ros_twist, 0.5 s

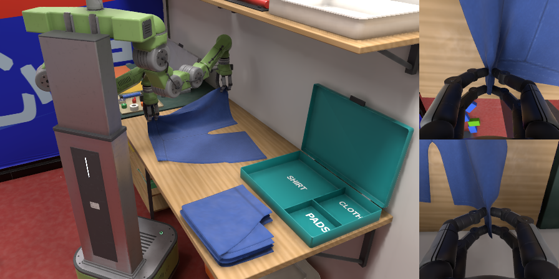R 616 -316 154, 0 1 -100, 68 74 1, 0, tips 19 -8 143, 18 7 142, -18 7 143, -18 -7 143. L 287 -49 85, 0 0 -100, -68 -74 0, 2, tips 18 10 144, 18 -8 143, -18 -9 143, -18 9 143. Base. Camera -1218 -955 920, 81 32 -48, 36 -93 -1

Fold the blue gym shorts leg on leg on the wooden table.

right_twist: {linear: {x: -0.033, y: -0.026, z: 0.044}, angular: {x: -0.01, y: 0.00, z: 0.05}}
right_gripper: {position: 0.000}
right_thumb: {thumb_x: 0.000, thumb_y: 0.000, thumb_z: 0.000}
right_index: {index_x: 0.000, index_y: 0.000, index_z: 0.000}
right_middle: {middle_x: 0.000, middle_y: 0.000, middle_z: 0.000}
right_ring: {ring_x: 0.000, ring_y: 0.000, ring_z: 0.000}
left_twist: {linear: {x: -0.018, y: -0.013, z: 0.026}, angular: {x: 0.00, y: 0.00, z: 0.04}}
left_gripper: {position: 0.000}
left_thumb: {thumb_x: 0.000, thumb_y: 0.000, thumb_z: 0.000}
left_index: {index_x: 0.000, index_y: 0.000, index_z: 0.000}
left_middle: {middle_x: 0.000, middle_y: 0.000, middle_z: 0.000}
left_ring: {ring_x: 0.000, ring_y: 0.000, ring_z: 0.000}
cmd_vel: {linear: {x: 0.000, y: 0.000}, angular: {z: 0.000}}
